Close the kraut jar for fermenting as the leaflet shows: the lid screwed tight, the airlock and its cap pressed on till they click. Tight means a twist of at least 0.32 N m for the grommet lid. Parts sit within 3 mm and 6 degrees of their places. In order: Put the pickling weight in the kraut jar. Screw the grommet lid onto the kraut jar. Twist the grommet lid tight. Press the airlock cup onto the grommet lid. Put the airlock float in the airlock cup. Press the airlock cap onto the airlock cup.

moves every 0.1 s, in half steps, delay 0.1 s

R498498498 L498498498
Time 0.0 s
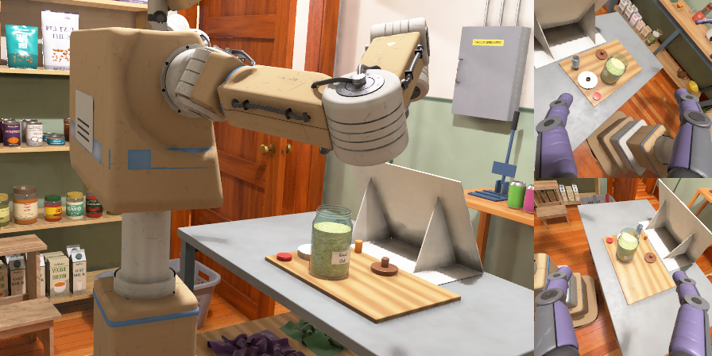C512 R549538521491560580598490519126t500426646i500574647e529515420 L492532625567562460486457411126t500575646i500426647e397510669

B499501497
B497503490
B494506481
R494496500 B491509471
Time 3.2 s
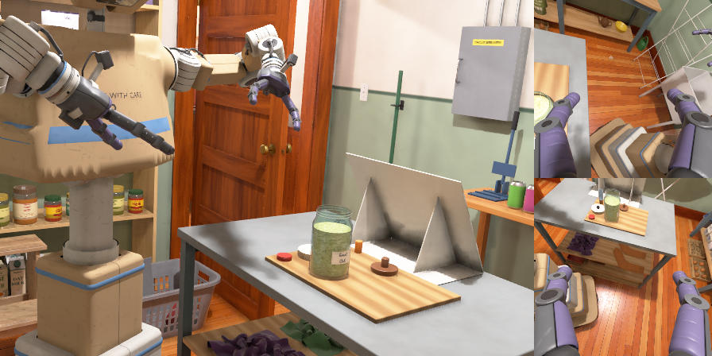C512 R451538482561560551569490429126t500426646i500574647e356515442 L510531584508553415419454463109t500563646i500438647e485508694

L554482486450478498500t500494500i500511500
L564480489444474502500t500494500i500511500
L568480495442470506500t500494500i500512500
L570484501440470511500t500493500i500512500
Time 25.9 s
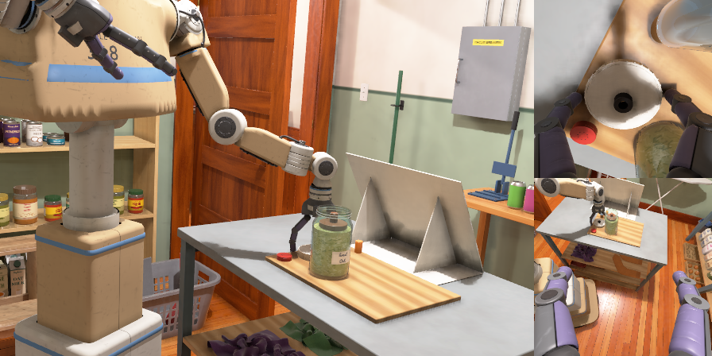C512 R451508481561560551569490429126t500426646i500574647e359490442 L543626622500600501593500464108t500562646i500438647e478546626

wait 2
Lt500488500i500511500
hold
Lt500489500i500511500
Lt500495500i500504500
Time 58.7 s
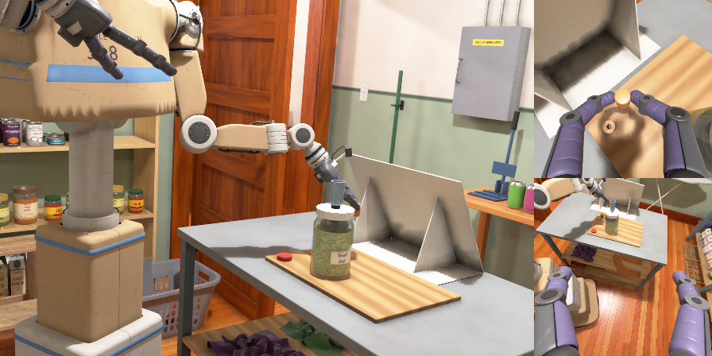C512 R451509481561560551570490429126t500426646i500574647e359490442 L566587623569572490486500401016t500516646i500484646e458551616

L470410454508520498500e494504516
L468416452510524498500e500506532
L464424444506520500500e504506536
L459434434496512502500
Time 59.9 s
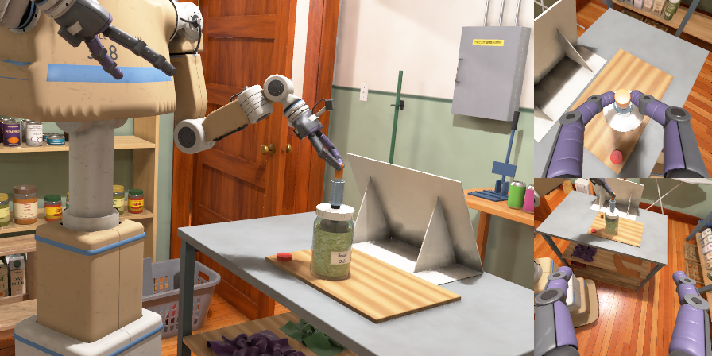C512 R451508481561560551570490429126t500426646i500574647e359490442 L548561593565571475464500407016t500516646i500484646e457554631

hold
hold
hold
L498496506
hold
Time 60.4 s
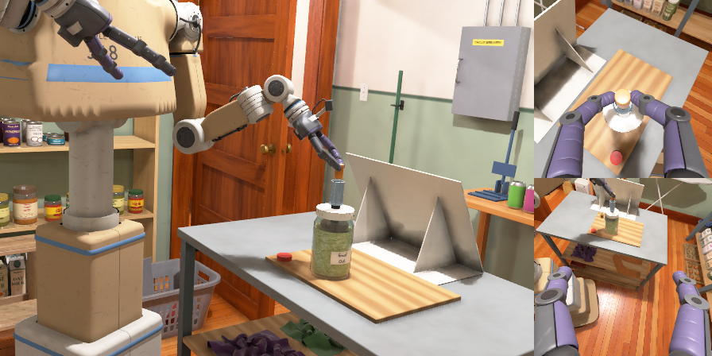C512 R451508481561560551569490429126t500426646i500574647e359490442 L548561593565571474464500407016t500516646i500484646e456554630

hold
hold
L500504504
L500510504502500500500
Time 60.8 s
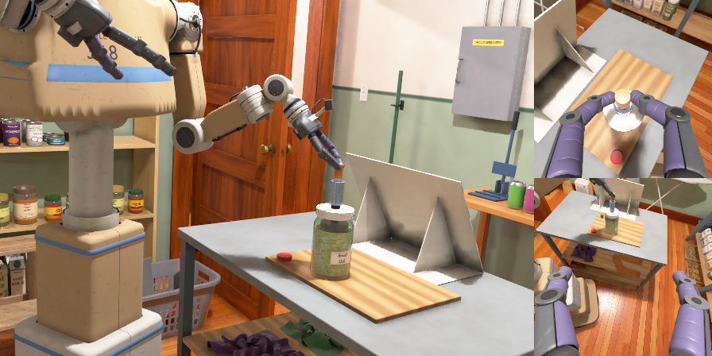C512 R451509481561560551569490429126t500426646i500574647e359490442 L548560593565571474464500407016t500516646i500484646e456554630

L500512502
L498512504
L498514504
L498514502
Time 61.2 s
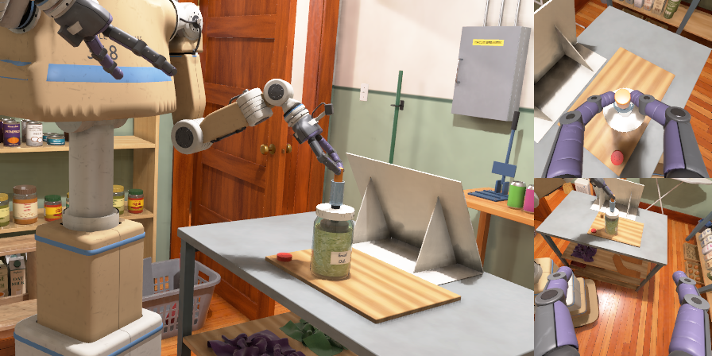C512 R451508481561560551569490429126t500426646i500574647e359490442 L548564593565572475464501407016t500516646i500484646e455554631

L500514502
L500514504500500498500
hold
L498502504
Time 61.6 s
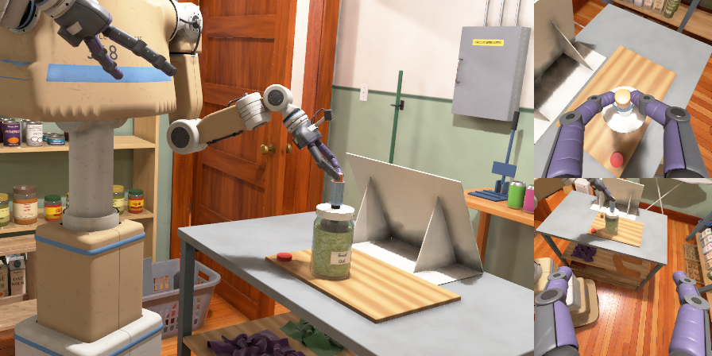C512 R451509481561560551569490429126t500426646i500574647e359490442 L548567593566571475464501407016t500516646i500484646e453554629

hold
hold
Lt500494497i500509497
Lt500498499i500503499
Lt500501500i500499500
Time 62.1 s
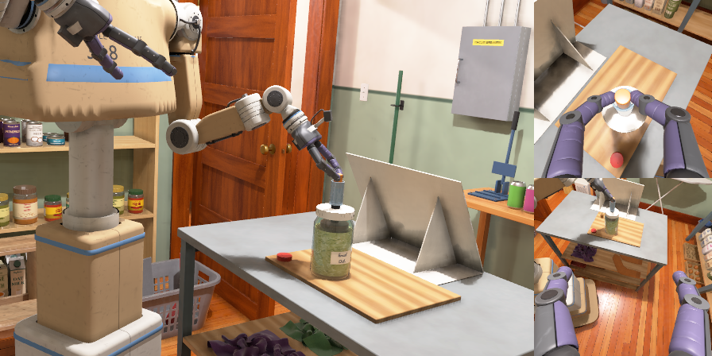C512 R451508481561560551569490429126t500426646i500574647e359490442 L548567593566571475464501407016t500516646i500484646e452554630

Lt500503500i500497500
Lt500505500i500495500
Lt500508500i500493500
Lt500506500i500495500
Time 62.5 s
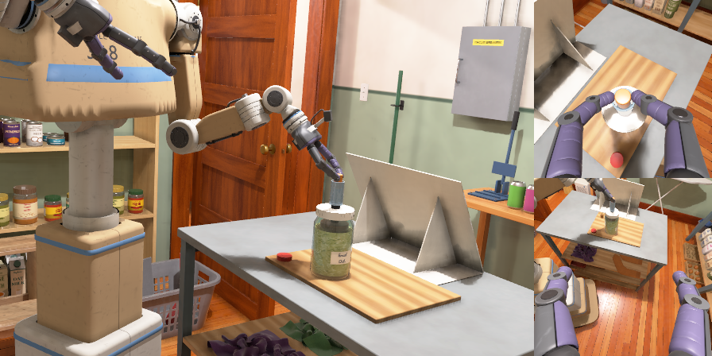C512 R451508481561560551569490429126t500426646i500574647e359490442 L548567593566571475464501407023t500520646i500480646e452554630

Lt500503500
hold
hold
L488494510t500512500i500487500
L474496516t500513500i500486500
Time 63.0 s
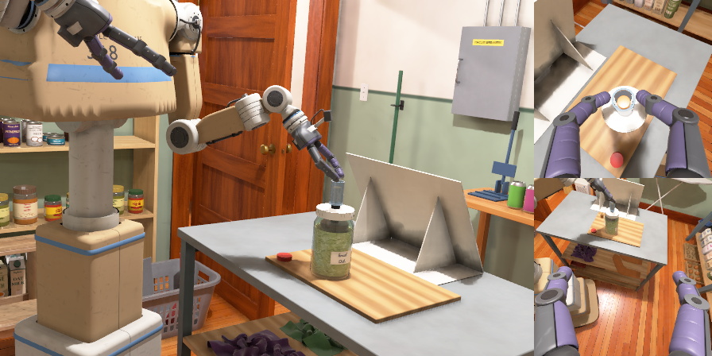C512 R451508481561560551569490429126t500426646i500574647e359490442 L548567593566571475464501407032t500525646i500476646e452554630

L460520526498498496500e442504510
L450546532496498492500t500505500i500494500e404502499
L444564536496496490500e386494501
L440572537496496488500
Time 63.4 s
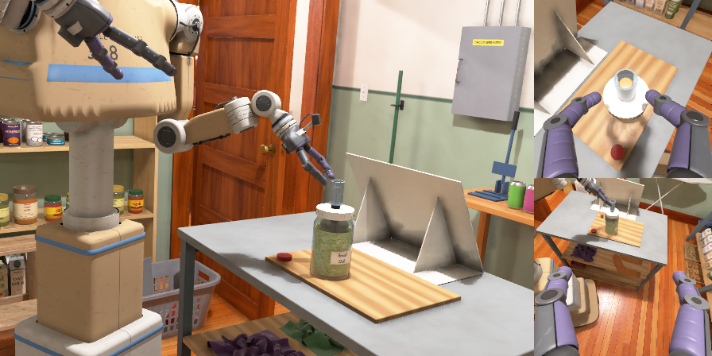C512 R451509481561560551570490429126t500426646i500574647e359490442 L541571597568569475465501406057t500537646i500463646e440555631

L440578539496496488500
L442578538494496488500
L442580538494494488500
L444580538496496488500e448476548
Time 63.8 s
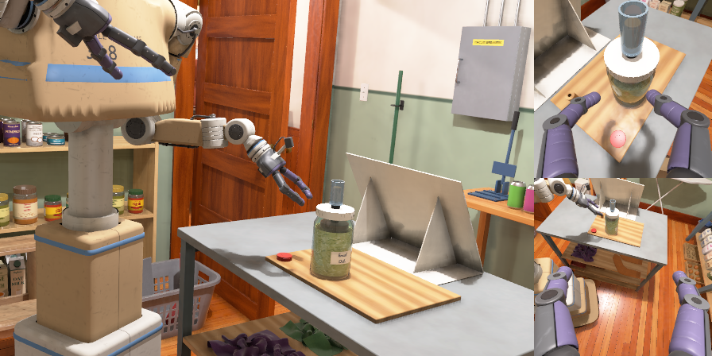C512 R451508481561560551570490429126t500426646i500574647e360491442 L527589605575562475468501405058t500538646i500463646e416549637

L446582538496496488500e464480548
L450582534496496488500e476484530
L462572526494496490500e490492508
L474564520496498490500
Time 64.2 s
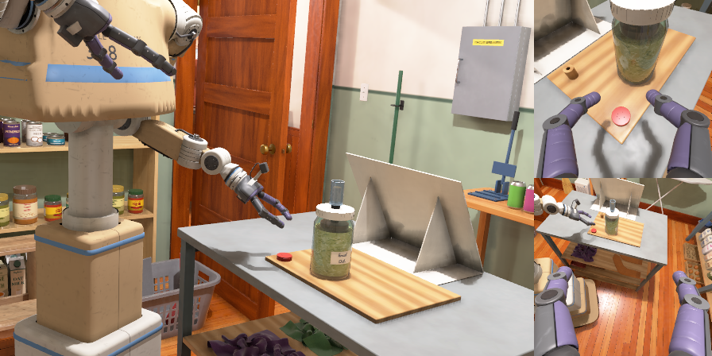C512 R451508481561560551570490429126t500426646i500574647e360490442 L516606612580555476472500404059t500538646i500463646e410546644

L490554512498498492500
L502536506498498496500
L504520504
L502506502
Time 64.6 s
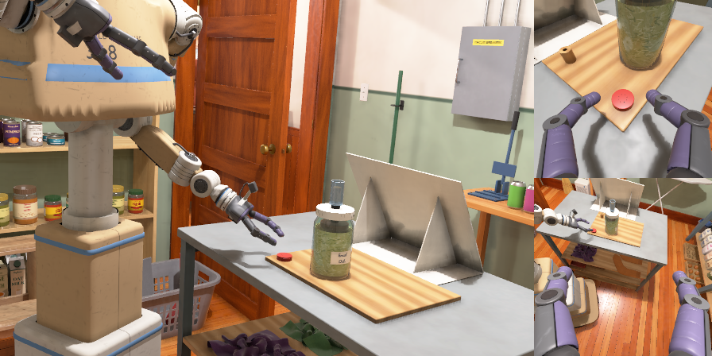C512 R451509481561560551569490429126t500426646i500574647e360490442 L515617614583550477473500404059t500538646i500463646e413547643

hold
hold
hold
L506510500
L512522498
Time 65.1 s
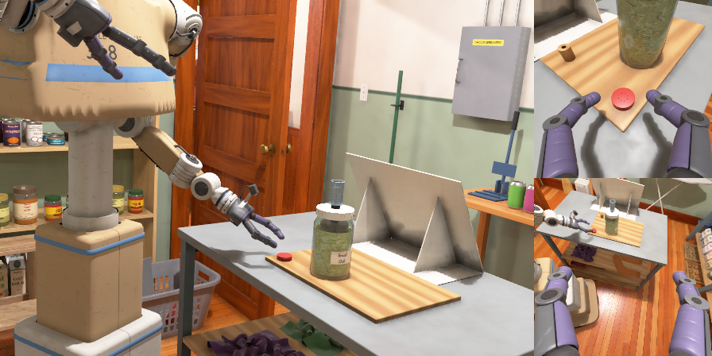C512 R451509481561560551569490429126t500426646i500574647e360490442 L515617614583551477473500404059t500538646i500463646e413547643

L514524500500500498500
L512522500
L510520500
L510520500
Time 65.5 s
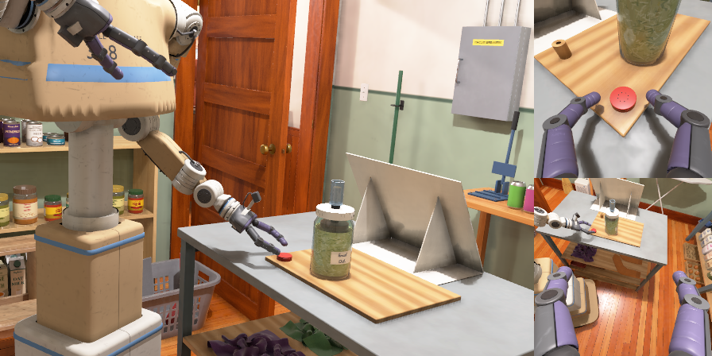C512 R451509481561560551569490429126t500426646i500574647e360490442 L518623613583550477473500404059t500538646i500463646e419550641

L510518500
L508516500
L504510500
hold
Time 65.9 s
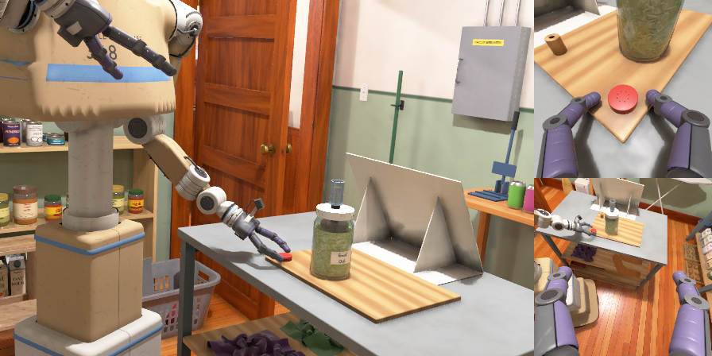C512 R451509481561560551569490429126t500426646i500574647e359490442 L520626613584550477473500404059t500538646i500463646e422551640

L500498502
hold
Lt500494500i500506500
Lt500488500i500512500
Lt500488500i500512500
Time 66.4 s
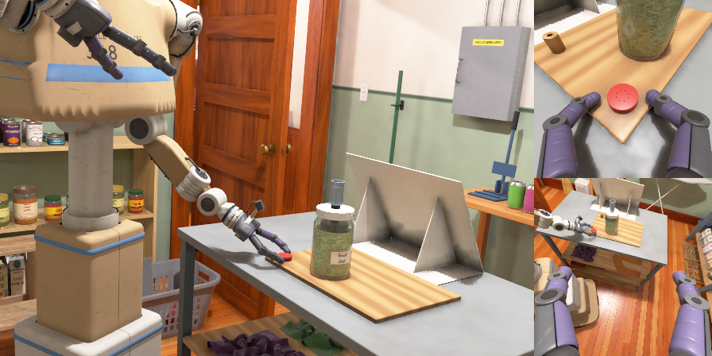C512 R451509481561560551569490429126t500426646i500574647e359490442 L520627612583550477473500404054t500535646i500465647e423551640

Lt500496500i500504500
Lt500496499i500506499
Lt500493498i500511497
L500496502t500491497i500514496
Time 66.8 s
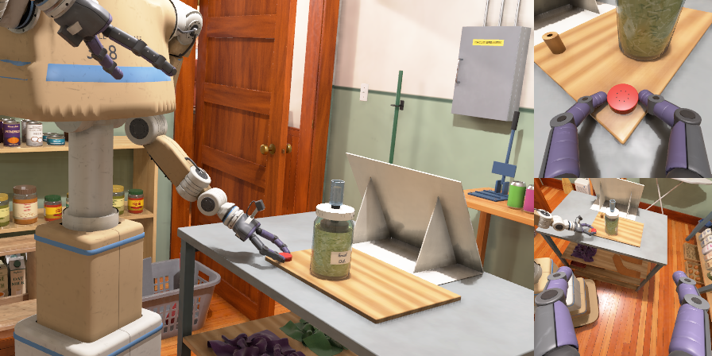C512 R451509481561560551569490429126t500426646i500574647e359490442 L520627612583550477473500404038t500527646i500473647e423551640

L500478502t500492498
L502456500t500491498i500513497
L508432496
L514416492500502500500
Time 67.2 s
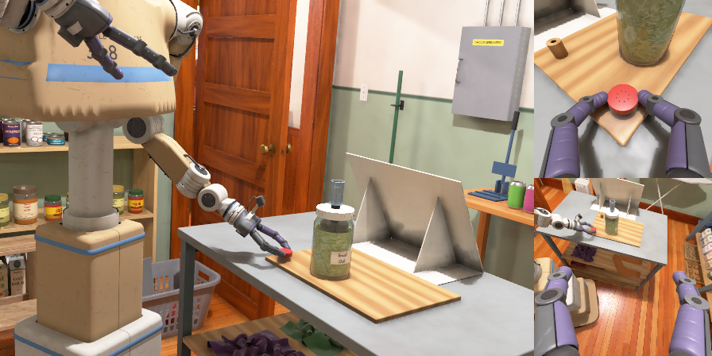C512 R451509481561560551569490429126t500426646i500574647e359490442 L520621612583550477473500404036t500526645i500474646e419550641

L518404488500504500500t500492498
L522398488
L524396486498504498500
L524396486498506498500
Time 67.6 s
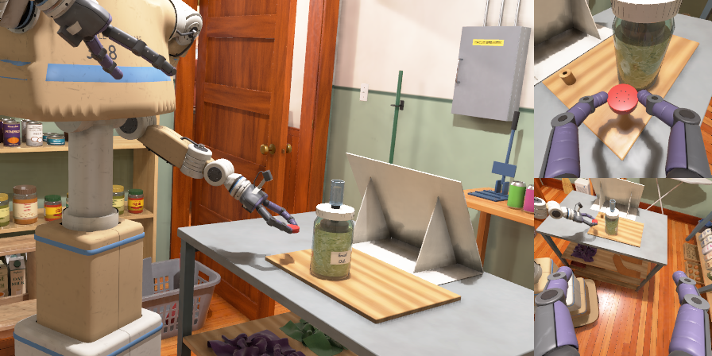C512 R451509481561560551570490429126t500426646i500574647e360490442 L525601609583551475471500404036t500526646i500474646e414548642

L524396486
L526396484500504498500
L530398480500504498500
L536402478500504500500
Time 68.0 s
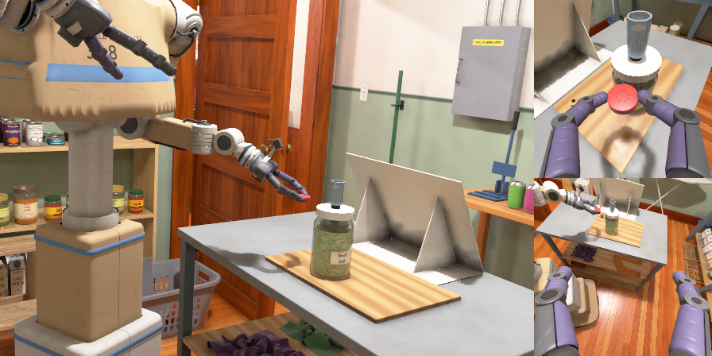C512 R451508481561560551569490429126t500426646i500574647e360490442 L530579605582550472468500405036t500526646i500474646e418550641

L544412472500504500500
L554424466500504500500e582524477
L558458462
L558490462498502500500
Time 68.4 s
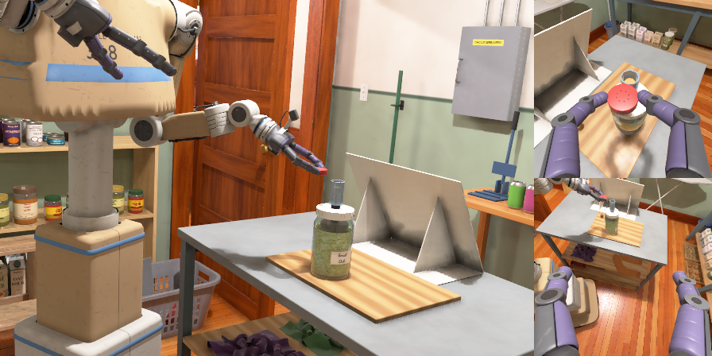C512 R451509481561560551569490429126t500426646i500574647e360491442 L540562599581550470465501406036t500526646i500474646e433554636

L540514474
L520524488500502498500
L506516498
L500506502
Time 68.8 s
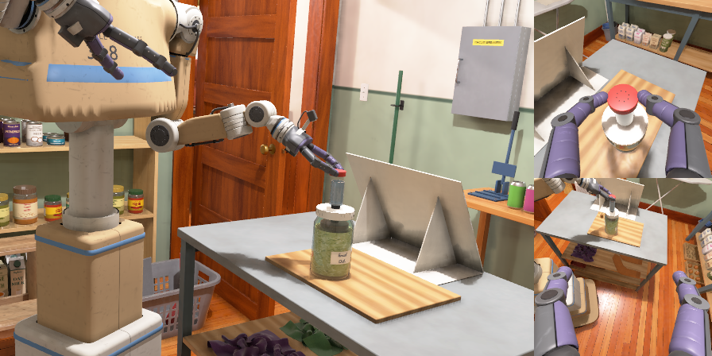C512 R451509481561560551569490429126t500426646i500574647e359490442 L548565593581550469464500407036t500526646i500474646e438555633

hold
hold
hold
L500502504498500502500
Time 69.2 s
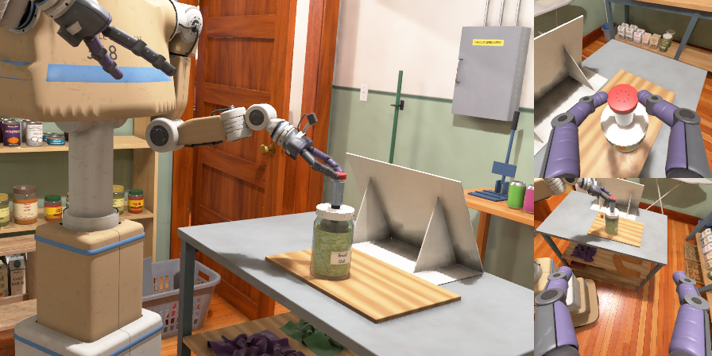C512 R451509481561560551569490429126t500426646i500574647e359490442 L548566593581550469464501407036t500526646i500474646e438555633

L500506504496500504500
L500510504
L500512504
L500512504
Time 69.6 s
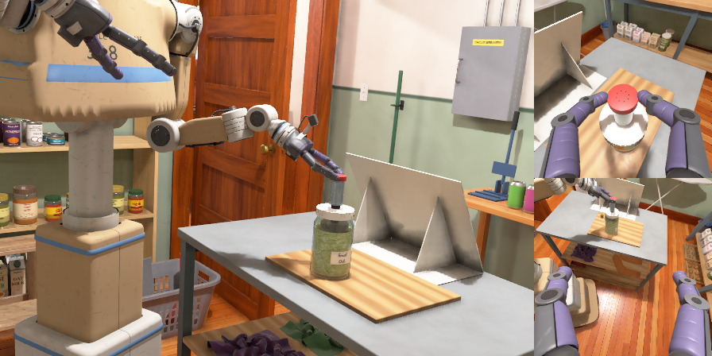C512 R451508481561560551569490429126t500426646i500574647e359490442 L548567593580550468464498407036t500526646i500474646e439555634

L500510502
hold
hold
hold
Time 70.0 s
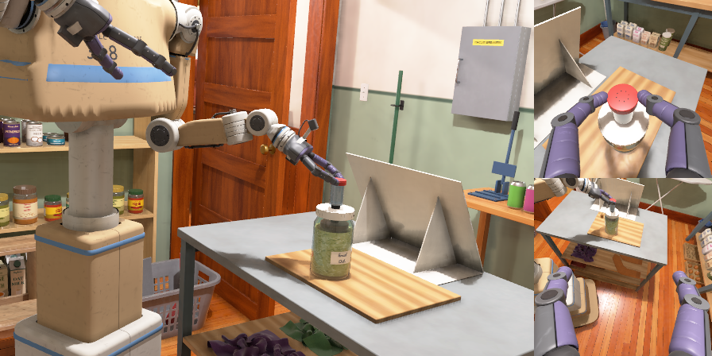C512 R451508481561560551569490429126t500426646i500574647e359490442 L548570593580550468464498407036t500526646i500474646e438555634

Lt500483495i500525491
Lt500472488i500540480
Lt500467484i500547473
Lt500467484
Lt500467484i500548472
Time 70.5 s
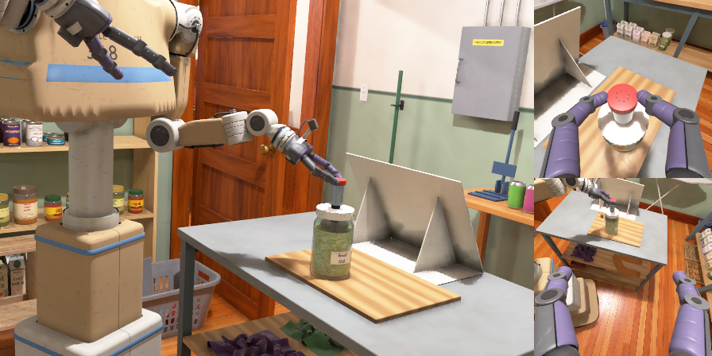C512 R451509481561560551569490429126t500426646i500574647e359490442 L548570593580551468464498407033t500525645i500475646e438555634

L500500504
L500502504
L498504504
L498506504
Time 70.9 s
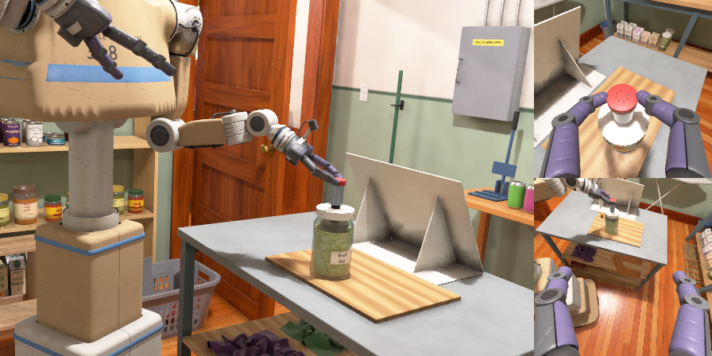C512 R451508481561560551569490429126t500426646i500574647e359490442 L548570593580550468464498407033t500524645i500475646e438555634

L500510504
L500512504
L498514504
L498514504
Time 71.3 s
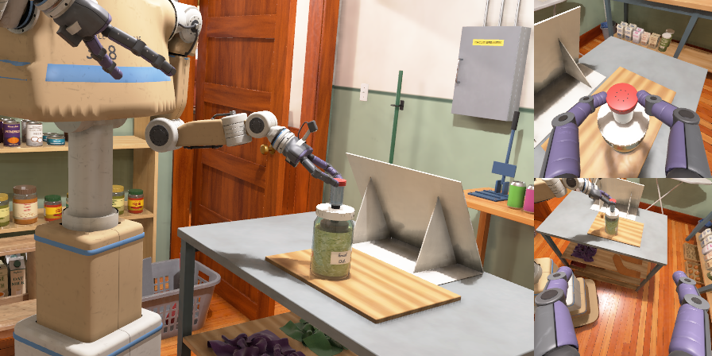C512 R451509481561560551569490429126t500426646i500574647e359490442 L548571593581550468464499407033t500524645i500475646e438555634

L498514504
hold
hold
L498506504
L498498504
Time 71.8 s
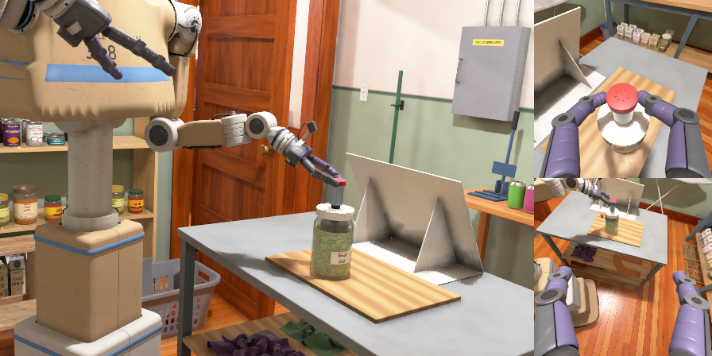C512 R451509481561560551569490429126t500426646i500574647e360491442 L548571593581549468464499407033t500524645i500475646e438555634

L500494504
L498494504
L498494504
hold
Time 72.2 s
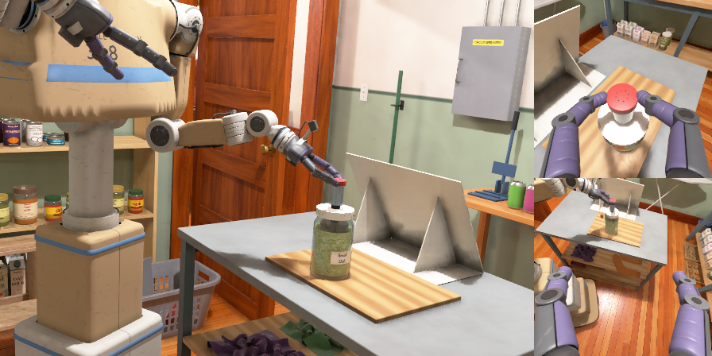C512 R451509481561560551569490429126t500426646i500574647e359491442 L548570593580551468464499407033t500524645i500475646e438555634

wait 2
Lt500483494i500527490
Lt500499500i500501500
Lt500502500i500498500
Lt500504500i500496500
Lt500507500i500493500
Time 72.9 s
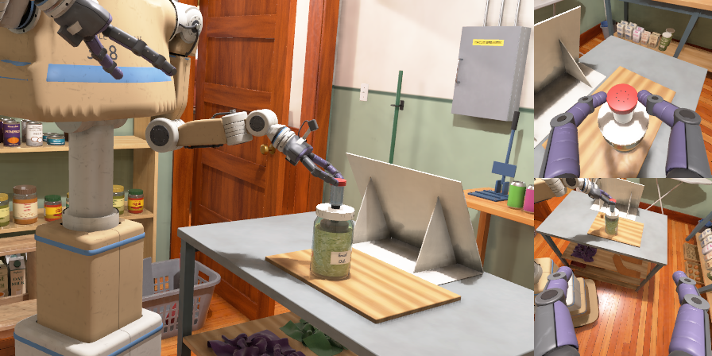C512 R451508481561560551569490429126t500426646i500574647e359490442 L548570593580550468464498407039t500527645i500472646e438555634

Lt500509500i500492500
Lt500506500i500495500
hold
Lt500500501
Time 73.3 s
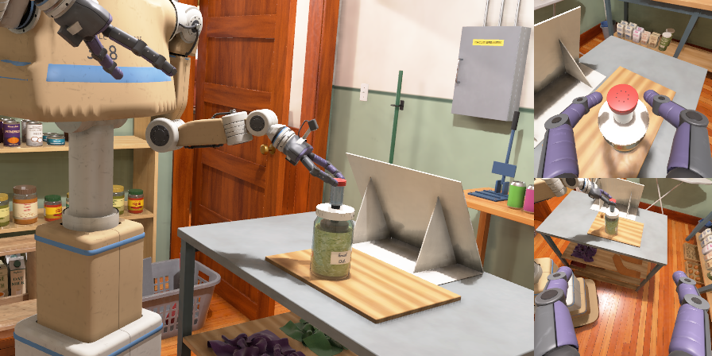C512 R451508481561560551569490429126t500426646i500574647e359490442 L548570593580550468464498407053t500535646i500465646e438555634

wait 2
L482486510t500513500i500488500
L462476520t500514500i500487500
L440474527i500488500
L428476533
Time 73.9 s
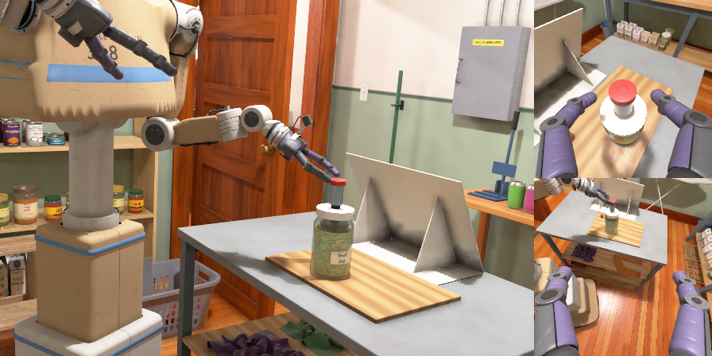C512 R451509481561560551570490429126t500426646i500574647e359490442 L543567595580550468464498407074t500546646i500456647e435554635

L424482533
L430488531
L444494526
L460496520
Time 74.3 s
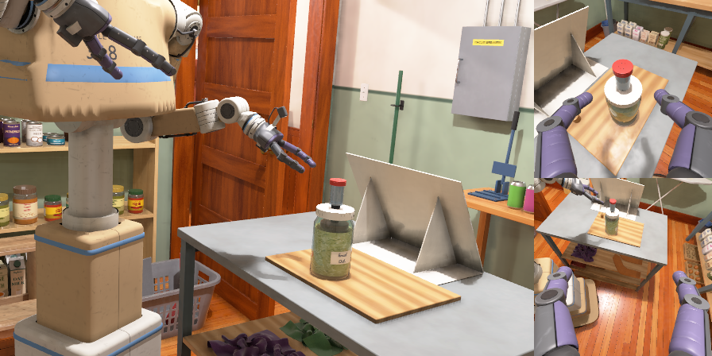C512 R451508481561560551570490429126t500426646i500574647e359490442 L528564601580551468464498407079t500548646i500452646e420550641

L478498512
hold
hold
hold
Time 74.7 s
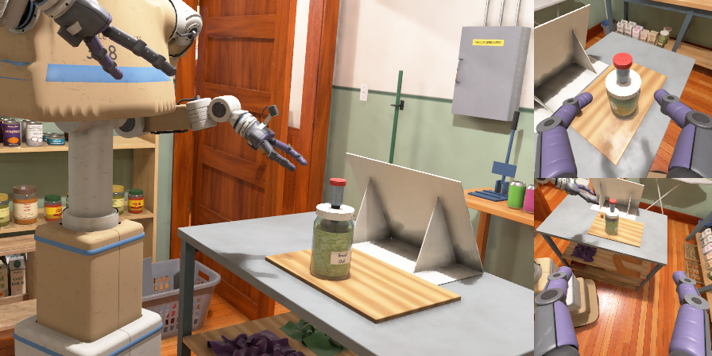C512 R451509481561560551569490429126t500426646i500574647e360491442 L524564603580550468464498407080t500548646i500452646e414548643

hold
hold
hold
hold
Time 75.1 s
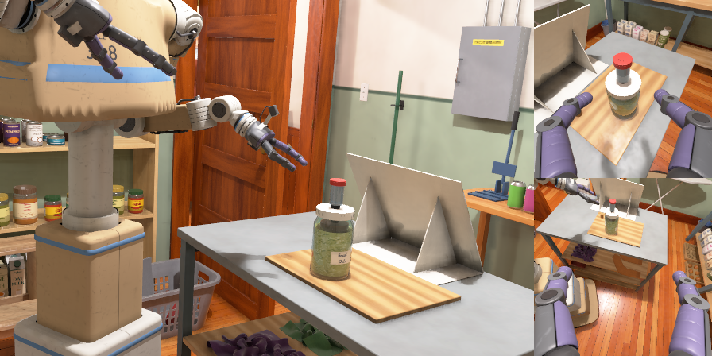C512 R451508481561560551569490429126t500426646i500574647e360491442 L524564603580550468464498407080t500548646i500452646e414548643

hold
hold
hold
hold
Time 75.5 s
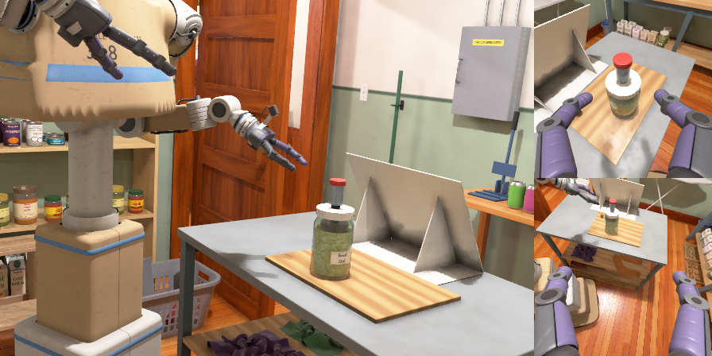C512 R451509481561560551569490429126t500426646i500574647e360491442 L524564603580550468464498407080t500548646i500452646e414548643

done
